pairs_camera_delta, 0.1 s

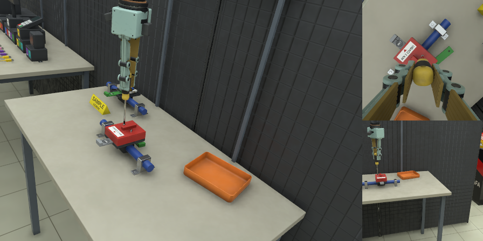R -183 -134 1000, -16 87 47, 27 -42 87, 32. Base. Camera 651, 16 -87 -47

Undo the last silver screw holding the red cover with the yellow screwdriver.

position x=+1 y=-4 z=-3 grip=-32
